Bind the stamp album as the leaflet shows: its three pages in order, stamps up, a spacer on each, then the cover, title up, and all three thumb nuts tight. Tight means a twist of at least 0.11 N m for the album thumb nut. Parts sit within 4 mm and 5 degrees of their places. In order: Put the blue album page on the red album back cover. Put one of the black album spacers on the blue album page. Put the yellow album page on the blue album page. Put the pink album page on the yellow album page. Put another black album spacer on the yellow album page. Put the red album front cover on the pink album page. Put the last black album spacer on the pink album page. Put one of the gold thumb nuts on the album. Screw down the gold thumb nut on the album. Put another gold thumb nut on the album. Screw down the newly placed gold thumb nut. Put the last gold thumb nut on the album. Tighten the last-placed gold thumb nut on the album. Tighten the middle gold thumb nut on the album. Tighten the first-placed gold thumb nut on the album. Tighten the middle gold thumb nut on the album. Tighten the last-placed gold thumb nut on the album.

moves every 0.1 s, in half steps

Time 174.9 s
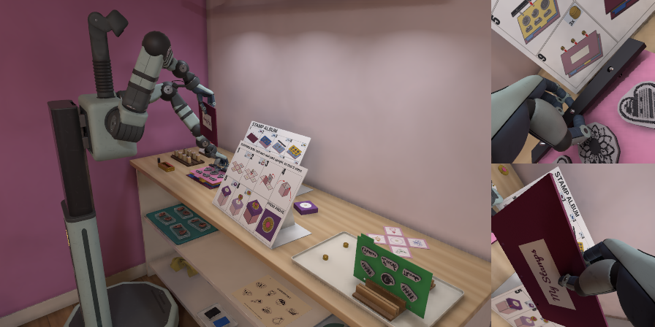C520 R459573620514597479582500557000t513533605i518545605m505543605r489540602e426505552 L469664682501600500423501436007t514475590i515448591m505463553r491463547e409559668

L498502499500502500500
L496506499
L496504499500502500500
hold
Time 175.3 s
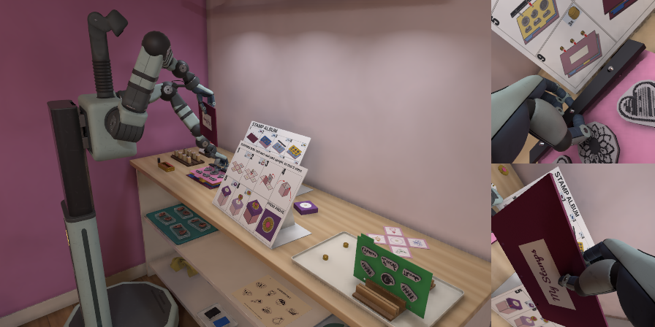C520 R459573620514597479582500557000t513533605i518545605m505543605r489540602e427505552 L469664682501600500422501437007t514475589i515448591m505463553r491463547e408559668

hold
L496502499t500496499i501505498
L496498499t499500500i500501500
Lt500501500i500500499
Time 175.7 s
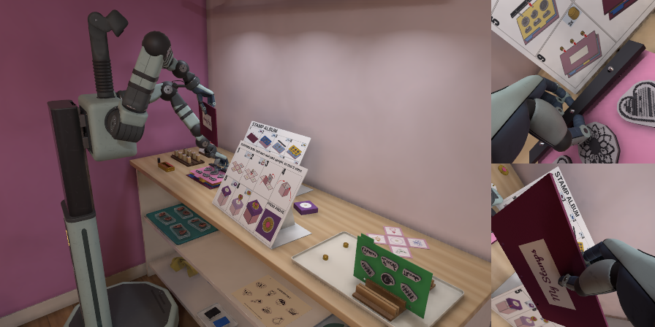C520 R459573620514597479582500557000t513533605i518545605m505543605r489540602e427505552 L469664682501600500422501438008t514475590i515446592m505463553r491463547e408559668

Li500500499
Lt500501500
L498494499t500502500i500499500
L498476499t500505500i500497500
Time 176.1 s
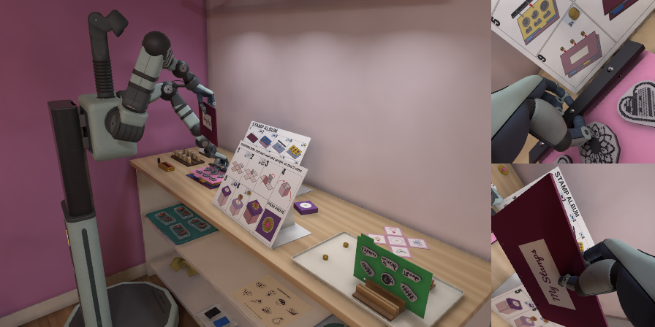C520 R459573620514597479582500557000t513533605i518545605m505543605r489540602e426505552 L469664682501600500422501438010t514477590i515445591m505463553r491463547e408558668

L496454500500502500500t500505500i500496500
L488434508503514499500t500503500m500500501r500501501
L480426518507528498500t500500501m500501505r500501504
R498506506505504504500 L472430530511542500500m500500505r500501504
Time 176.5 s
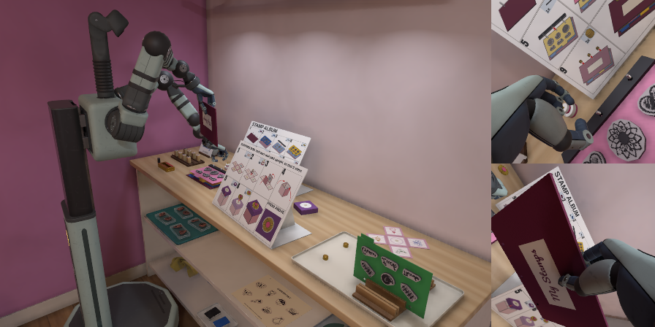C520 R459573620514597479582500557000t513533605i518545605m505543605r489540602e426505552 L467650685502600503414504449015t514480590i515442591m505463556r491465549e404547670

R502514511512508509500 L465442538511554500500m500500505r500501505
R508524520519512513500 L463454542511560500500m500500505r500501504
R511532523523516517500 L465462542513560499500r500501504
R510536525527518519500 L465474542513560499500i499500500m500500503e455486554
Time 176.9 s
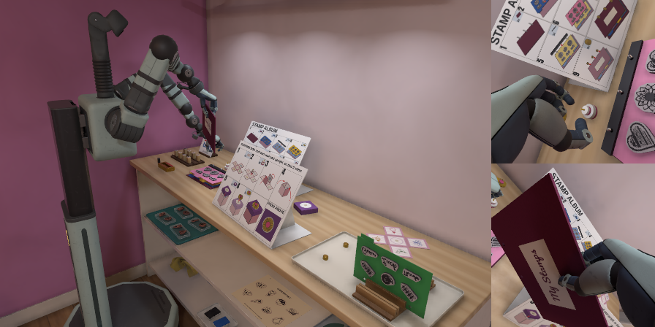C520 R461579625502600493587502548000t513533605i518545605m505543605r489540602e432508552 L459641694506599511401507489015t514480590i515442591m505463561r491466555e394536679

R508538524529518519500 L463482542513560500500e458498555
R508538524529518519500 L461490541513560500500
R508538524528518521500 L463494542513560499500
R508538524528518521500t501531483 L464498540511560498500
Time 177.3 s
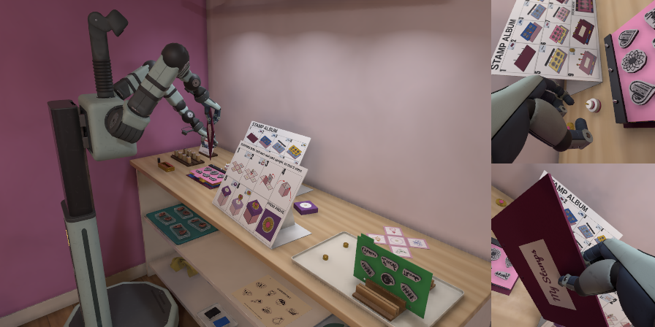C520 R463587631487598514593507537000t513533605i518545605m505543605r489540602e441514551 L452639703512598516406506533015t514480590i514442591m505463562r491466555e386536689

R508540524527520521500 L464496540513560499500
R508540524527520519500 L463496542513560499500
R506538524529520519500 L463496542513560500500
R504538523529520519500 L465496538513556500500
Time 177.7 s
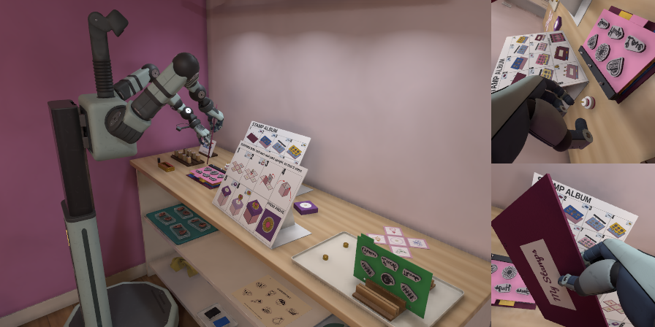C520 R464596637477590536596514525000t513533605i518545605m505543605r489540602e449521550 L445639712520596518429502570015t514480590i514442591m505463562r491466555e382541696

R504538523527520521500 L468496535511550500500
R502538522527520521500 L475496527509540499500
R502538522527520519500 L480498518506528500500
R501538520527522519500 L489498507503514499500
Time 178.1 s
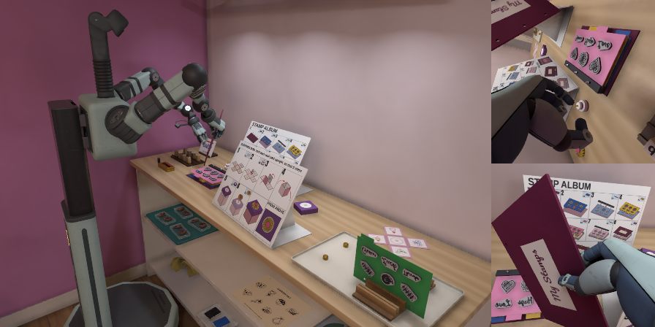C520 R465604643472578556596524515000t513533605i518545605m505543605r489539601e456530550 L441638717526595517449498586015t514480590i514442591m505463562r491466555e381545699

R499538519527522519500e532550501 L496498500
R497536518528522521500e532554501 L499498497500500500500
R496536518527522521500e528552504
R496536518527522519500
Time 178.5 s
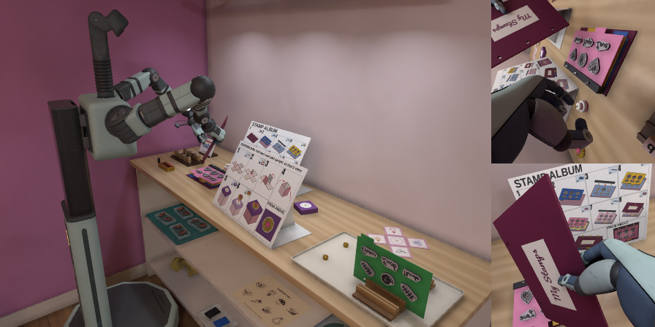C520 R465611648472561575593537505000t513533605i518545605m505543605r490539601e462540551 L441638717526595517450498586015t514480590i514442591m505463562r491466555e380546700

R493536519527522519500
R491534518525522520500
R490534515525524520500
R488534515525524520500
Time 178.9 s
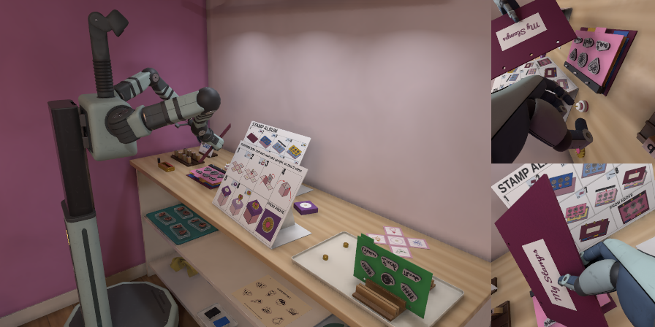C520 R463618653479542588587549497000t514533605i518545605m504543605r490539601e466550553 L441638717526595517450498586015t514480590i514442591m505463562r491466555e381546700

R484534513523524519500
R484532513523526519500
R482532513522526521500
R481532512522526521500
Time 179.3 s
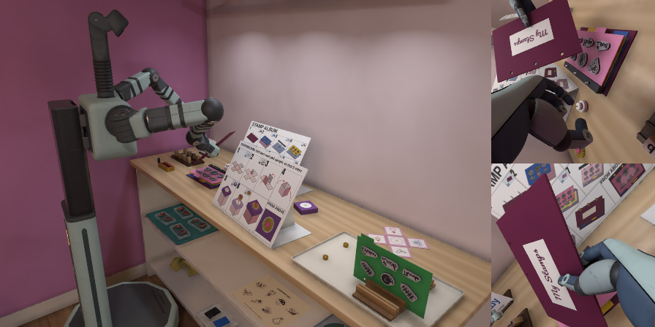C520 R461625656491525597577563491000t514533605i518545605m504543605r490539601e469560558 L441638717526595517450498586015t514480590i514442591m505463562r491466555e381546700

R479530511520526520500
R479528511518528521500
R477524511518528521500
R475524510518528521500
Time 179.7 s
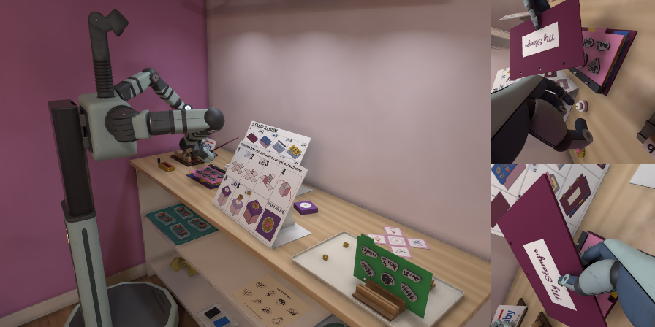C520 R457630659509511599564576486000t514533605i518545605m504543605r490539601e469569565 L441638717526595517450498586015t514480590i514442591m505463562r491466555e381546700

R475522510515528523500
R478520509512528524500
R478516509512528524500
R476514508512530526500
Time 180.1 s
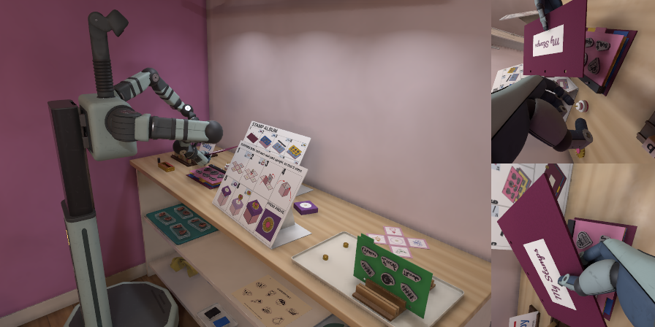C520 R453634661527505596546587482000t514533605i518545605m504543605r490539601e467582571 L441638717526595517450498586015t514480590i514442591m505463562r491466555e381546700

R473514509510528525500e469602525
R476512508509528527500
R478508507509528527500
R480502508508524524500e442588530
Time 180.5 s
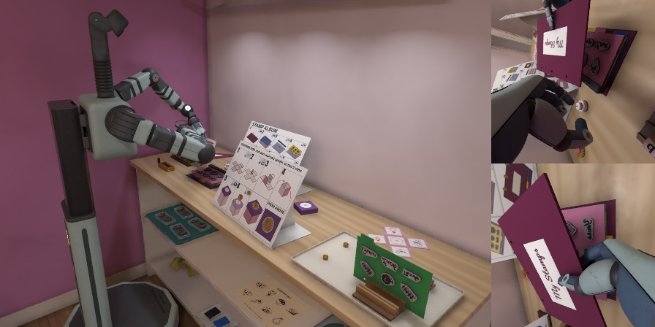C520 R449637663545506589524595481000t514533605i518545605m504543605r490539601e459604577 L441638717526595517450498586015t514480590i514442591m505463562r491466555e380546700

R477500511509520521500e422606514
R481512506508520520500e424600497
R487532500506522519500e464548489
R489540500505518515500e514488490
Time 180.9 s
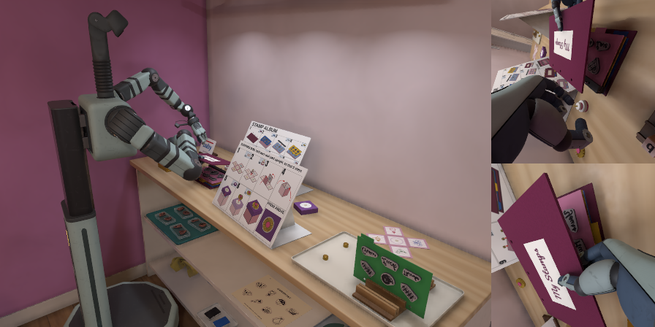C520 R447642664557510582507598483000t514533605i518545605m504543605r490539601e445622578 L440638717526595517450498586015t514480590i514442591m505463562r491466555e380546700

R494544500e544452495
R501536496501502503500r501496498e543450499
R502518494
hold
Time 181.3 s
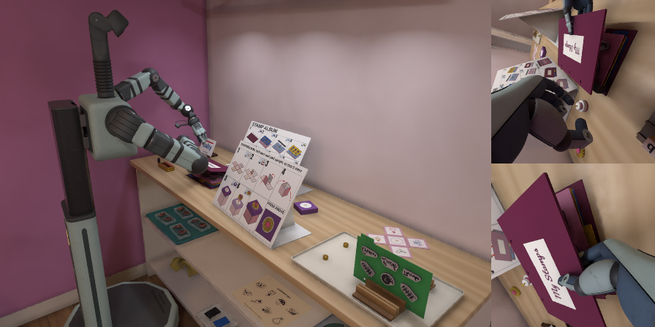C520 R447649664558511581505599484000t514533605i518545605m504543605r490539601e452615577 L441639717526595517450498586015t514480590i514442591m505463562r491466555e381546700

hold
hold
hold
hold
R500496496 L502500494
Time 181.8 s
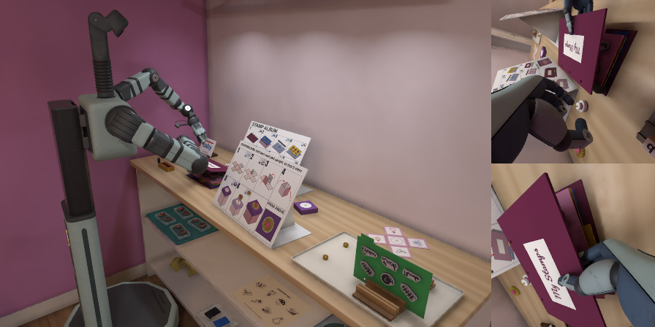C520 R447649664558511581504599484000t514533605i518545605m504543605r490539601e452615577 L441638717526595517450498586015t514480590i514442591m505463562r491466555e380546700

hold
hold
hold
R501506496500502496500
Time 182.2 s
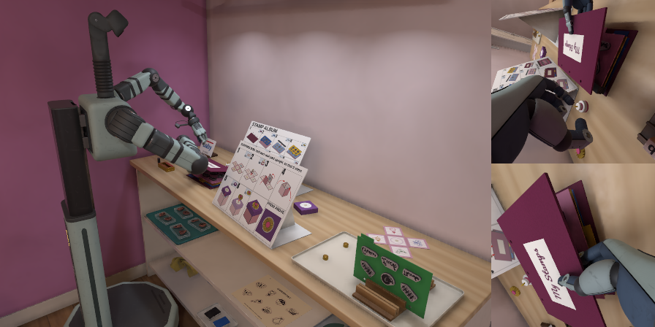C520 R447649664558511581505599484000t514533605i518545605m504543605r490539601e452615577 L441639717526595517450498586015t514480590i514442591m505463562r491466555e381546700

R503514497499506491500
R503518497
R503516497500502496500
R501512496500502500500
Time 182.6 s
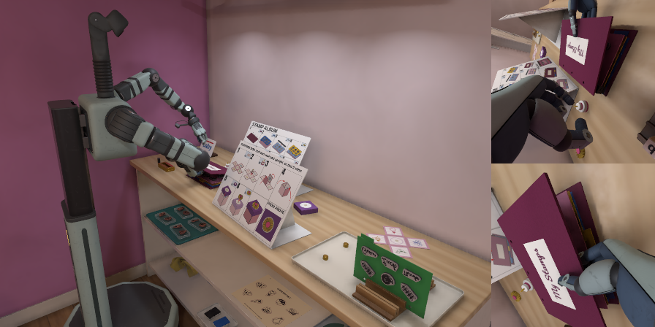C520 R448653664561509579509598482000t514533605i518545605m504543605r490539601e453612579 L441639717526595517450498586015t514480590i514442591m505463562r491466555e381546700

R501508498499500502500
R499502497496500505500
R501496498493500506500
hold
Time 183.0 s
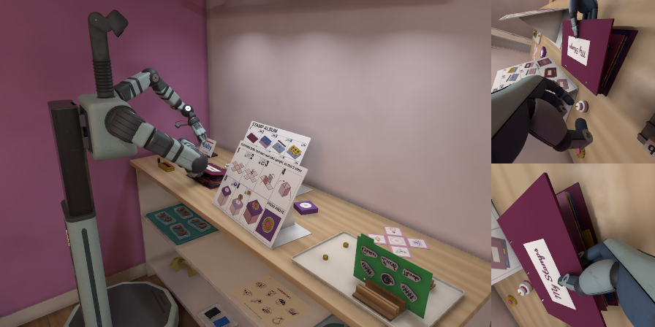C520 R448654664561514578505598479000t514533605i518545605m504543605r490539601e451615578 L441639717526595517450498586015t514480590i514442591m505463562r491466555e381546700

hold
hold
Re500504494
Re494516481
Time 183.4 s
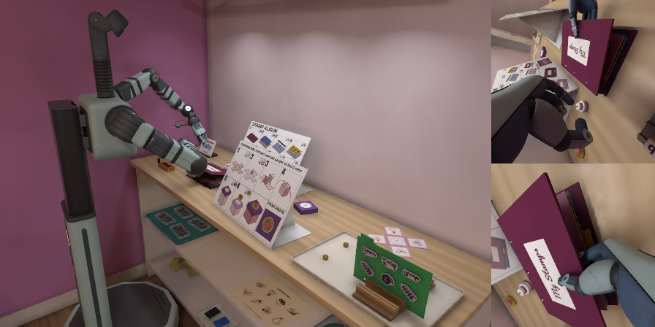C520 R448654664560514578505598479000t514533605i518545605m504543605r490539601e451616578 L441639717526595517450498586015t514480590i514442591m505463562r491466555e381546700

R499498497t500532482m499494496r501497499e491524473
Re491526473
Re493522474
R498496499503500499500m501495498e494516476
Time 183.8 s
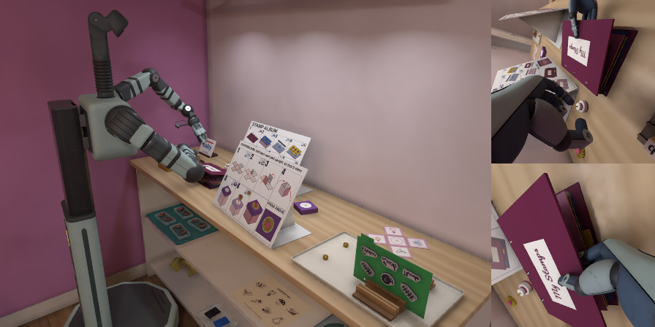C520 R448654664561514578504598479000t513533605i518545605m502542604r490539602e448622572 L441639717526595517450498586015t514480590i514442591m505463562r491466555e381546700

Re494514481
Re493512485
Re492512486
hold
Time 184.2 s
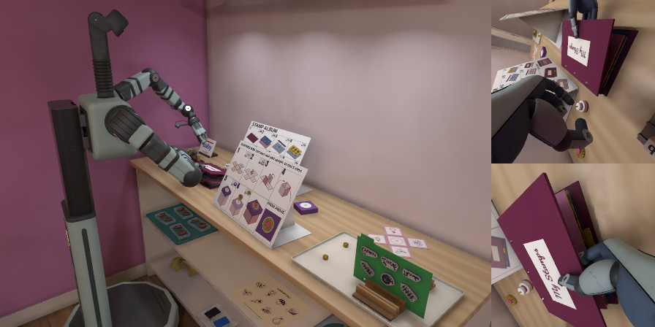C520 R448653664561514578504598479000t513533605i518545605m503543605r490539602e446625568 L441639717526595517450498586015t514480590i514442591m505463562r491466555e381546700

Re490512492
hold
R499498497503500499500e487514495
Re483514500
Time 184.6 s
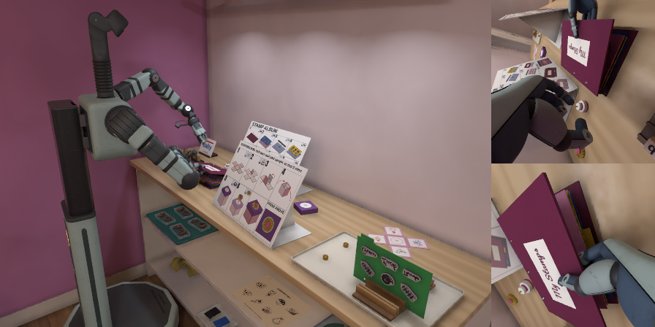C520 R448654664561514578504598480000t513533605i518545605m503543605r490539602e444627567 L441639717526595517450498586015t514480590i514442591m505463562r491466555e381546700

R499498497
R501496498501500498500t499522490i499485493m500496498r500498499e483512505
R501498498t499505499i500496499m500499500r500499500
R498502499t500499500i501500500m500501500r500501500
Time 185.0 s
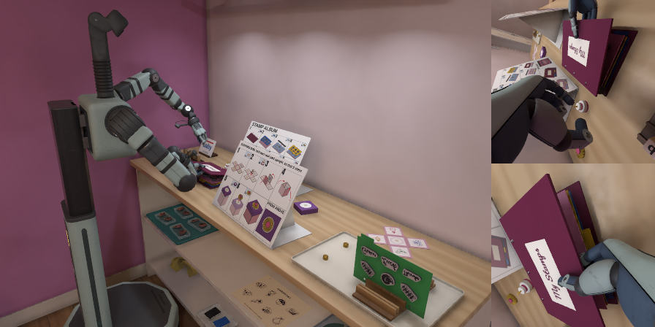C520 R448654664560514578504598479000t513532605i516546606m503543605r490539602e441630568 L441639717526595517450498586015t514480590i514442591m505463562r491466555e381546700

Ri502501500
R497500497497500501500t500500499m500501500r500502500
R488500485491498507500t500500499i500501500m500502500r500502500 L499498497
R480500473484496513500t500497500i500503500m500504500r500504500
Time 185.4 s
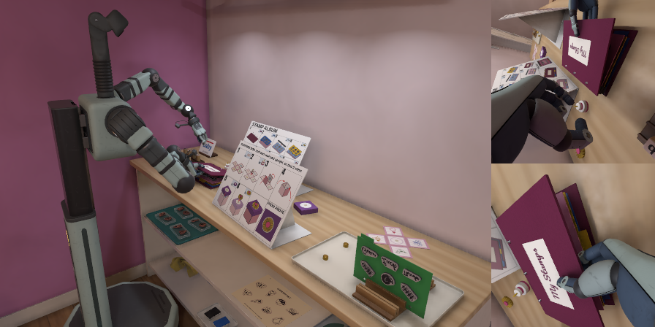C520 R446654663559519578501597475003t514531605i518548606m503545605r490542602e439631567 L441639717526595517450498586015t514480590i514442591m505463562r491466555e381546700

R476502466481496516500t499493500i500507499m500508500r500509500
R475502463479496518500t499491500i500512499m500510500r500513501
R474500461479494518500t499492499i500512498m500509500r500509500
R473492458479492516500t500496500r500508500
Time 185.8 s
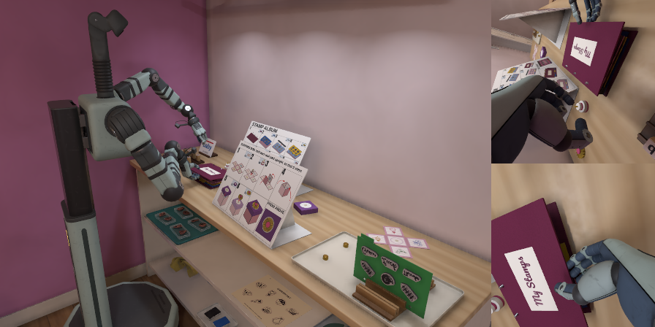C520 R442655656553536577491592462022t513523604i518559605m503555605r490553603e429638564 L441638717526595517450498586015t514480590i514442591m505463562r491466555e381546700

R475476452486490510500t500498500i500501500m500503500
R477460453494488504500i500497501
R486454469i500496501
R496460488500498500500r500501500
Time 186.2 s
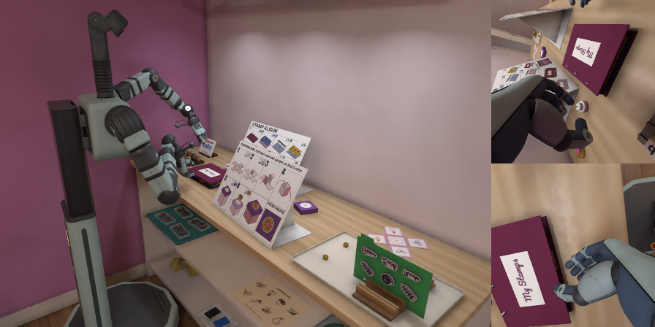C520 R437648648546543578490589456025t513521604i518559605m503558605r490558602e426640560 L441638717526595517450498586015t514480590i514442591m505463562r491466555e381546700

R499476497
hold
hold
hold
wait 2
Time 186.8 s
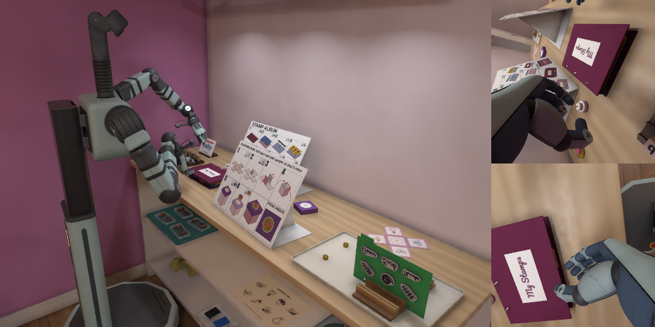C520 R437646648546544578490589456025t513521604i518558605m503558605r490558602e427640562 L441639717526595517450498586015t514480590i514442591m505463562r491466555e381546700

hold
R501500498
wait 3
Lt500501502i500498503m500500502
Lt500507508i500490510m499499513
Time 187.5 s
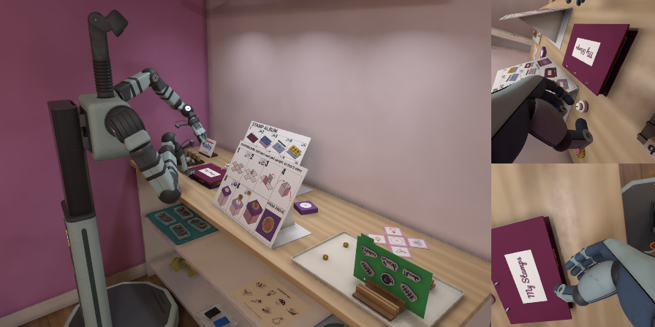C520 R437646648546544578490589456025t513521604i518558605m503558605r490558602e426640562 L441639717526595517450498586016t514481592i514440594m505463564r491466555e381546700

Lt501518513i502480513m499487530
Lt501525511i505475509m500460539
Lt499523505i506481503m501451528
Lm501465511
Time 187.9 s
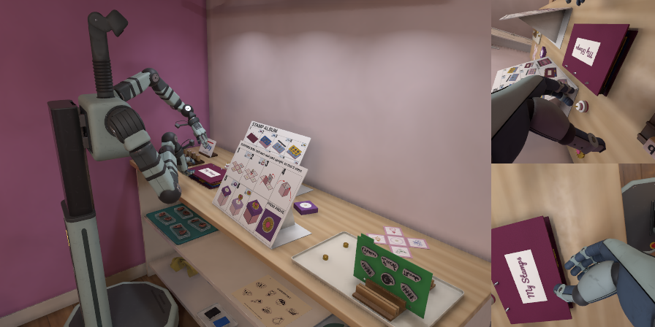C520 R437646648546544578490589456025t513521604i518558605m503558605r490558602e426640562 L441639717526595517450498586077t514507604i519412605m505422606r491466555e381546700

Lm501480500
Lt499502499
Li500498499
Lm500499500
hold
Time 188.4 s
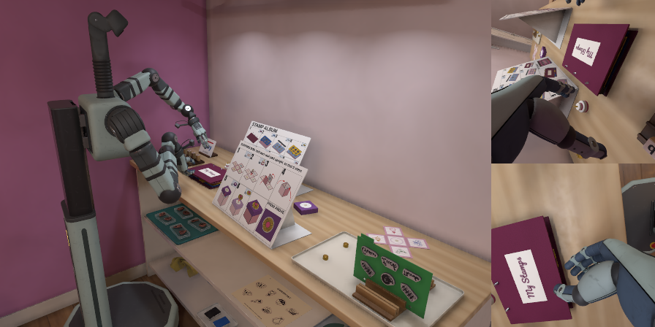C520 R437646648546544578490589456025t513521604i518558605m503558605r490558602e426640562 L441639717526595517450498586080t513510603i519414605m506410605r491466555e381546700

hold
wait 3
R504500501499490491500 L502486501496486499500t500491502i500501500m500503500
R509500503496480482500 L507474505492470497500t500488502i500504500m500507500
R515500506493472472500 L514460509489452496500t500486501i501507499m500510500
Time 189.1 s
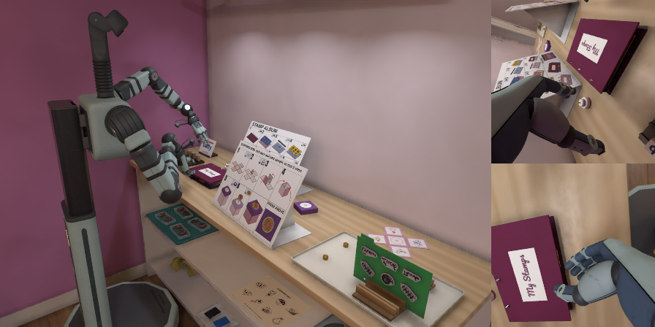C520 R438646648544542579495589455025t513521604i518558605m503558605r490558602e428639561 L441637718525595517444500583079t513506604i519417606m505412605r491466555e379544700

R520500510492464465500 L517452511487438495500t500488500i501506499m500511500
R524498511491458460500 L517444513483430494500t500489500m500511500
R524496511492456459500 L516442514484426492500t500490500i500505499m500511500
R524496511492456459500 L514440514484424492500i500508500m500511500
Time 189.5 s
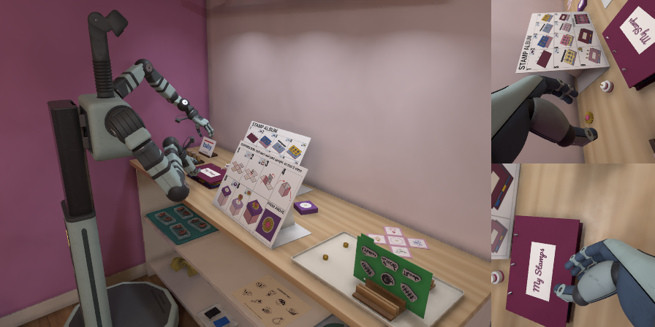C520 R443646652530537588536581454025t513521604i518558605m503558605r490558602e436635557 L445626721520596517410511543050t513489605i520425606m505428605r491466555e374534697

R523494508490456458500 L512440513485426490500t500495500i500510500m500511500
R523492506487456459500 L507440511483426489500t500497500i500510500m500505500
R523488506487456459500 L502442511483424487500t500497500i500505500m500505500
R521486508489456460500 L498442510484424486500t500497500i500505500
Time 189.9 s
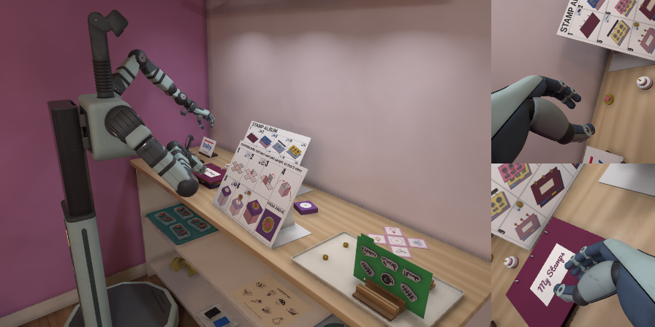C520 R447644654512539591571561465025t513521604i518558605m503558605r490558602e446627552 L447614724518597516403520488035t513484605i520437606m505437605r491466555e370523690

R521484506489456460500 L493444508486426486500i500502500m500502500
R520484503487456459500 L489446507487426484500t500492498i499505499m500504499r500500499
R521482501486456458500e548438486 L483446506487426482500t500500499i500501500m499500500r501500500
R519478501485456460500 L479448505486426480500t500495499i500504499m500503499
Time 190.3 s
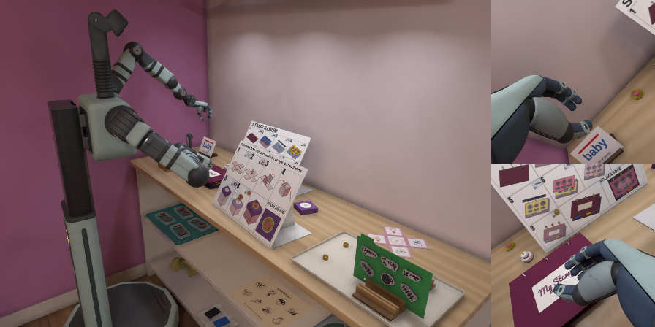C520 R451641655495546589593534488025t513521604i518558605m503558605r490558602e457615549 L445602726521596516426526438025t513479604i520441605m505441605r491466555e370515679

R517476500487456461500 L475450504488426481500t500502501i500499500m500499501r500500501
R515474499487456461500 L471456502488428481500t500502501i500499500
R516472497485456460500 L474460501490436481500
R515470495485456460500 L478470501493450485500
